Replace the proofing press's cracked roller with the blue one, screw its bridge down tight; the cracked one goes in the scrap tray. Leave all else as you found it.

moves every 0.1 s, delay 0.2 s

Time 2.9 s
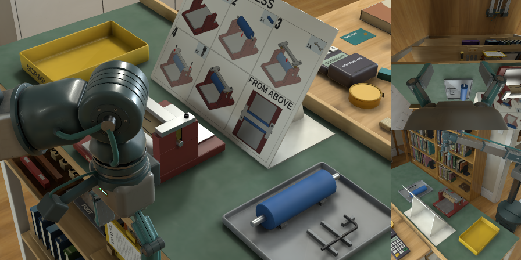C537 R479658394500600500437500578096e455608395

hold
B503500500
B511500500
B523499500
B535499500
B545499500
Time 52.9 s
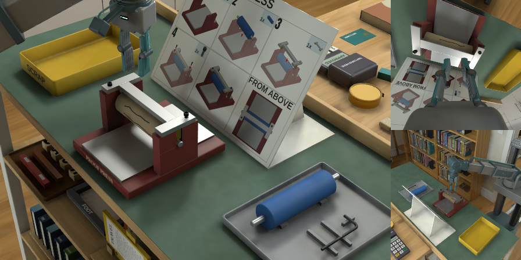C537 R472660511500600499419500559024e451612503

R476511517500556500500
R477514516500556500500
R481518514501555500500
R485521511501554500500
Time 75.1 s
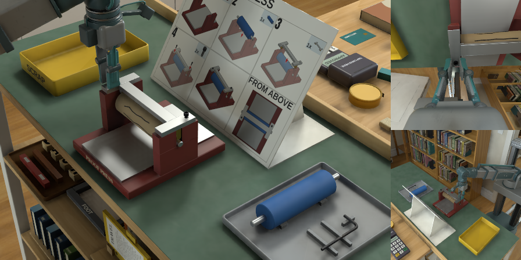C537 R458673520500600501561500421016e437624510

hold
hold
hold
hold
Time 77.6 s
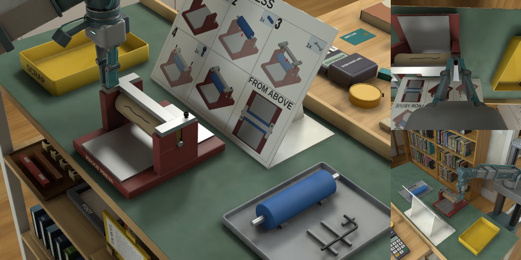C537 R458673520500600499427500568009e437624510

R501500500500425500500
R500500500500425500500
R500500500500426500500
R500500500500426500500
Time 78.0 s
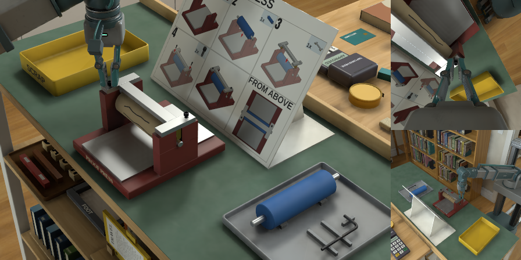C537 R458673520500600499400500491009e437624510

R500500500500425500500
R500500500500425500500
R500500500500425500500
R500500500500429500500
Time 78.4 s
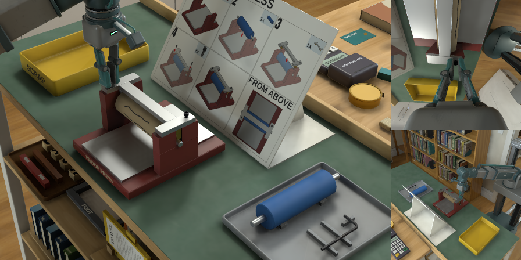C537 R458673520501600500439500420009e437624510

R500500500500449500500
R500500500500471500510
R500500500500489500507
hold
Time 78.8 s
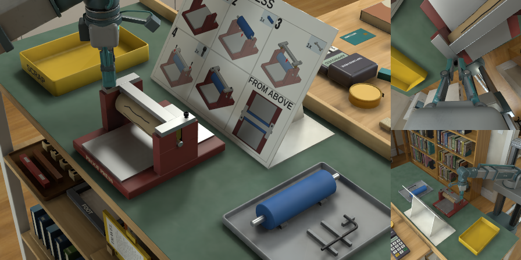C537 R458673520501600500513500401009e437624510

hold
hold
hold
R500500500500523500500
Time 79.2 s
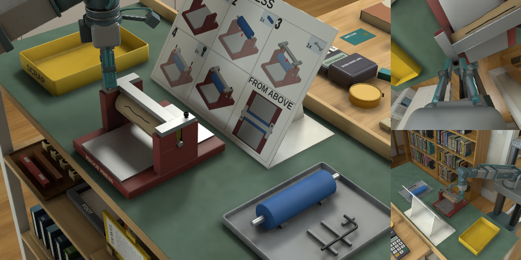C537 R458673520501600500522500403016e437624510

R500500500500546500500
R500500500500565500500
R500500500500572500500
R500500500500574500500
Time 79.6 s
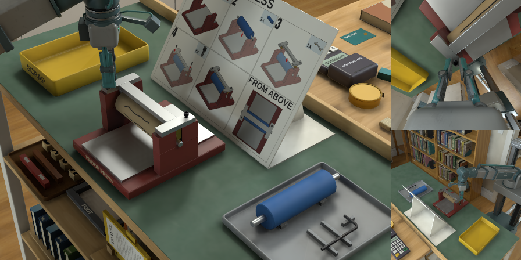C537 R458673520501600500494500400016e437624510

R500500500500575500500
R500500500500575500500
R500500500500575500500
R500500500500574500500
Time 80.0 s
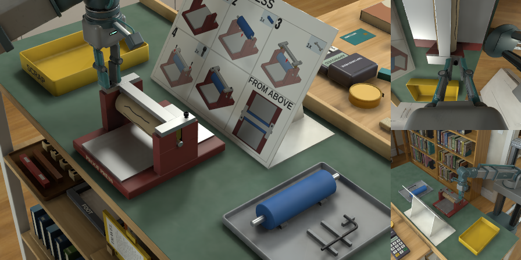C537 R458673520501600500422500437016e437624510

R500500500500574500500
R500500500500575500500
R500500500500575500500
R500500500500575500500
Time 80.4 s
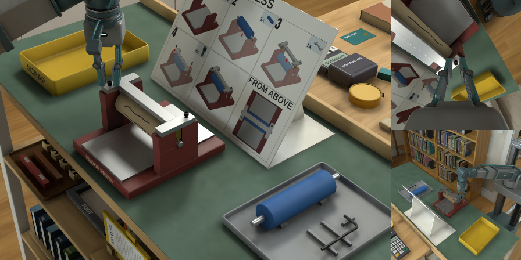C537 R458673520500600499401500515016e437624510

R500500500500574500500
R500500500500575500500
R500500500500575500500
R500500500500575500500
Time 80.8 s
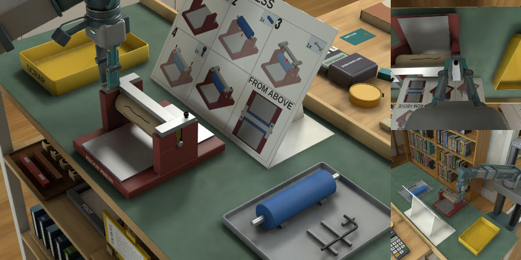C537 R458673520500600499445500584016e437624510

R500500500500574500500
R500500500500574500500
R500500500500574500500
R500500500500575500500
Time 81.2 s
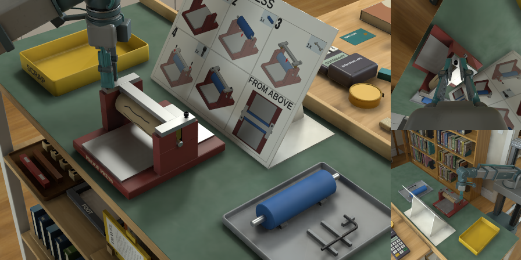C537 R458673520500600500525500597016e437624510

R500500500500575500500
R500500500500575499500
R500500500500575499500
R500500500500575500500
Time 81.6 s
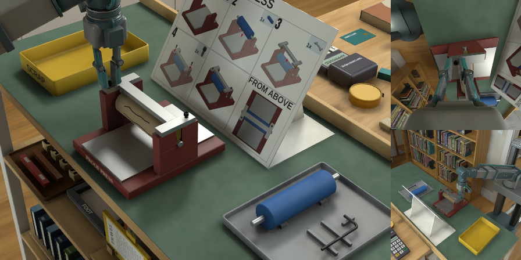C537 R458673520499600500589501546016e437624510

R500500500500574500500
R500500500500574500500
R500500500500571500500
R500500500500552500500
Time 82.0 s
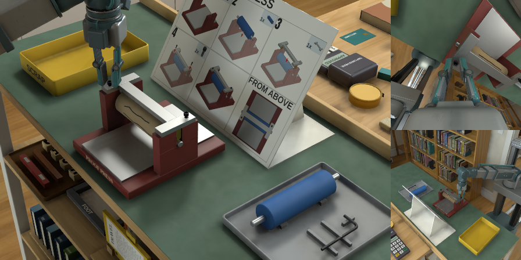C537 R458673520500600500594500465016e437624510

hold
hold
R500500500500503500484
hold
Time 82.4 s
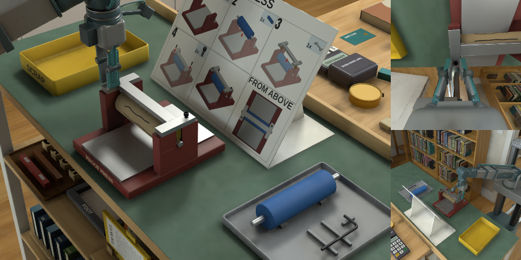C537 R458673520500600500561500421016e437624510

hold
hold
hold
hold
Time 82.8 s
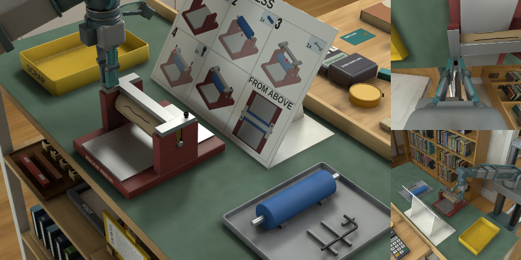C537 R458673520500600500560500420009e437624510

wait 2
R500500500500477500500
R500500500500453500500
R500500500500435500500
R500500500500428500500
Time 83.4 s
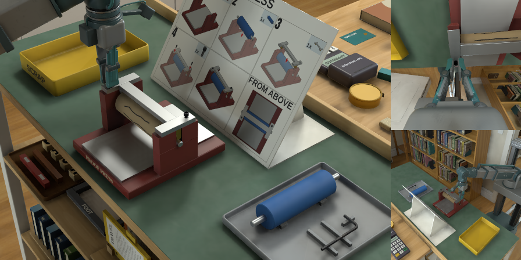C537 R458673520500600500564500423008e437624510

R500500500500426500500
R500500500500426500500
R500500500500426500500
R500500500500426500500
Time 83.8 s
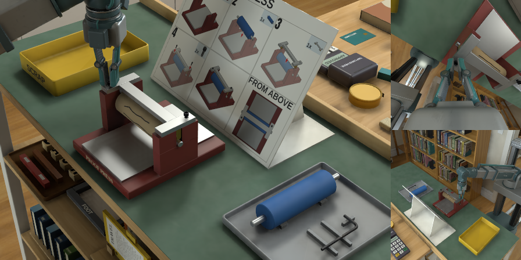C537 R458673520500600500599500488008e437624510

R500500500500425500500
R501500500500425500500
R501500500500425500500
R501500500500425500500
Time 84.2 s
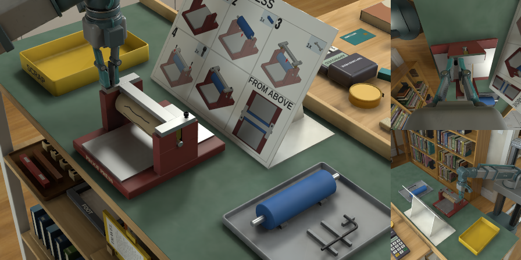C537 R458673520500600500576500565008e437624510

R501500500500425500500
R501500500500425500500
R501500500500426500500
R501500500500426500500
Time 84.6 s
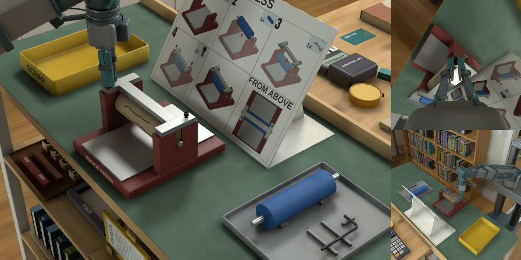C537 R458673520500600500502500600008e437624510

R501500500500426500500
R501500500500425500500
R501500500500425500500
R501500500500425500500
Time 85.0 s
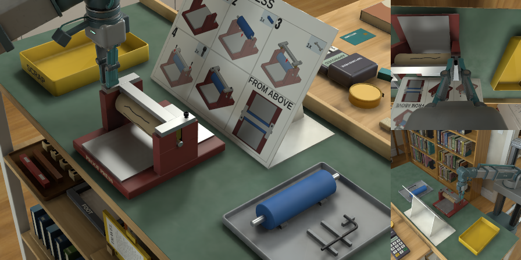C537 R458673520500600500427500569008e437624510

R501500500500425500500
R500500500500425500500
R500500500500426500500
R500500500500426500500
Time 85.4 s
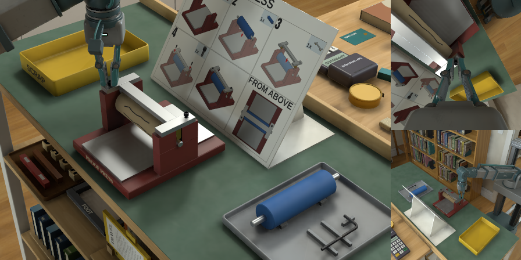C537 R458673520500600500400500491008e437624510

R500500500500426500500
R500500500500425500500
R500500500500425500500
R500500500500429500500
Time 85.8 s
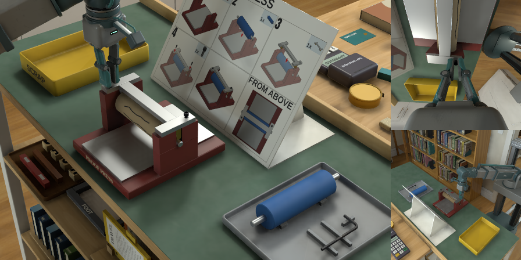C537 R458673520500600499439500421008e437624510

R500500500500449500500
R500500500500471500510
R500500500500489500508
hold
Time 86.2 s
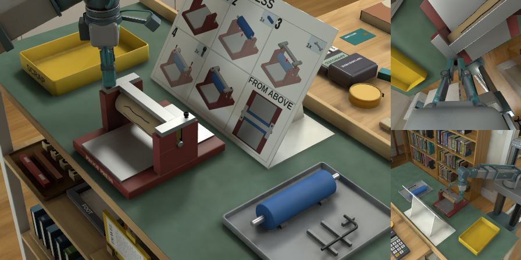C537 R458673520501600500513500401008e437624510

hold
hold
hold
hold
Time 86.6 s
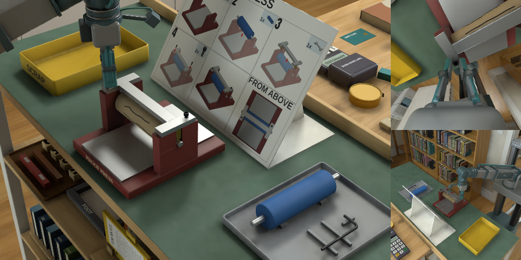C537 R458673520501600500522500403016e437624510

hold
R500500500500523500500
R500500500500546500500
R500500500500565500500
R500500500500572500500
R500500500500574500500
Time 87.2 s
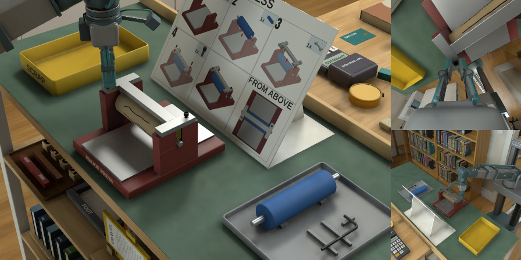C537 R458673520501600500503500400016e437624510

R500500500500574500500
R500500500500574500500
R500500500500575500500
R500500500500575500500
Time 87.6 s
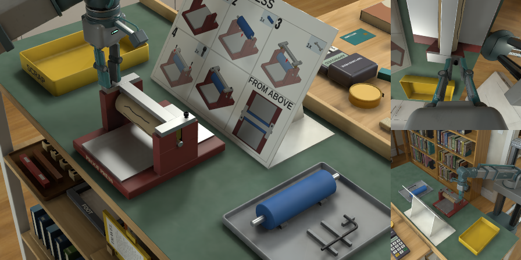C537 R458673520500600500429500429016e437624510

R500500500500575500500
R500500500500574500500
R500500500500574500500
R500500500500575500500
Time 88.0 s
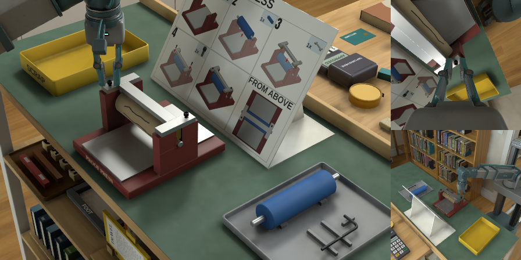C537 R458673520500600500400500505016e437624510

R500500500500575500500
R500500500500575500500
R500500500500575500500
R500500500500575500500
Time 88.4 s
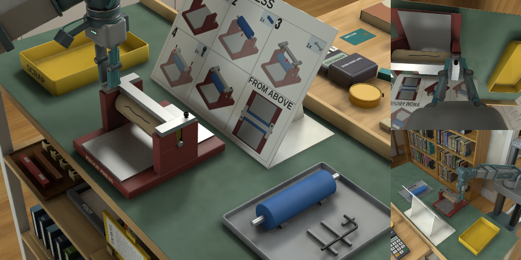C537 R458673520500600500437500578016e437624510

R500500500500574500500
R500500500500574500500
R500500500500574500500
R500500500500575500500
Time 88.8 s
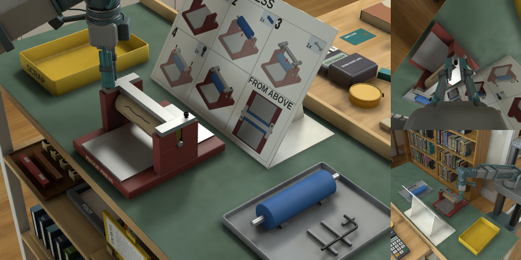C537 R458673520500600500515500599016e437624510

R500500500500575500500
R500500500500575500500
R500500500500575500500
R500500500500575500500
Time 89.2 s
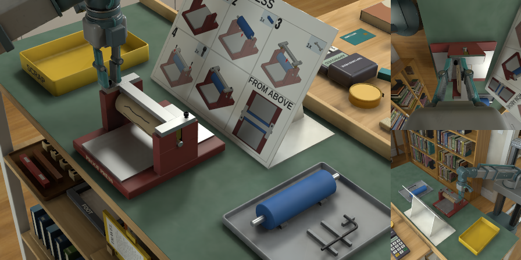C537 R458673520500600500584500555016e437624510

R500500500500574500500
R500500500500574500500
R500500500500571500500
R500500500500552500500
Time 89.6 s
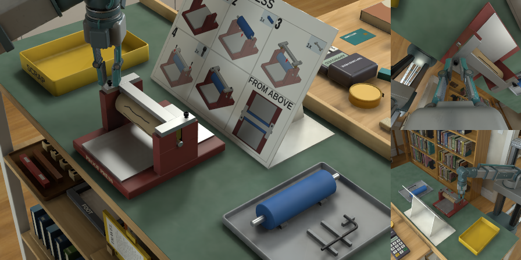C537 R458673520500600500597500474016e437624510

hold
hold
R500500500500503500484
hold
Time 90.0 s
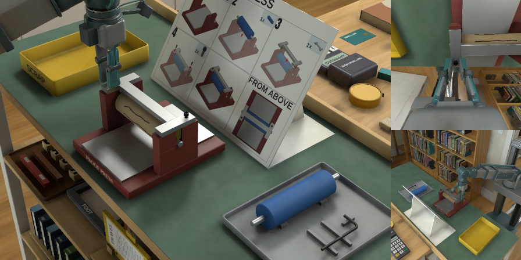C537 R458673520500600500562500422016e437624510

hold
hold
hold
hold
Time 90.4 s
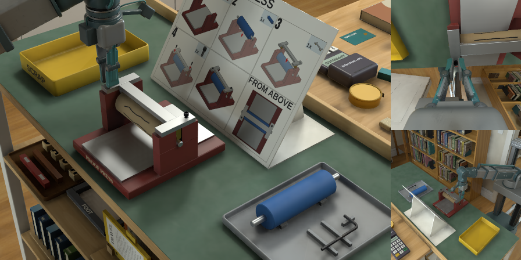C537 R458673520500600500560500420009e437624510

R500500500500477500500
R500500500500453500500
R500500500500435500500
R500500500500428500500
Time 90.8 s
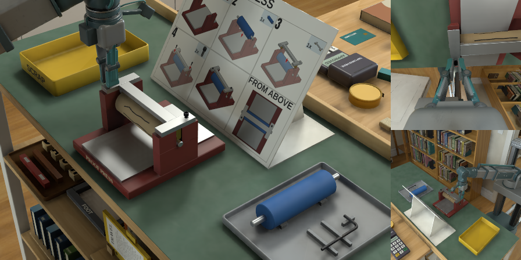C537 R458673520500600500564500423009e437624510

R500500500500426500500
R500500500500425500500
R500500500500425500500
R500500500500426500500
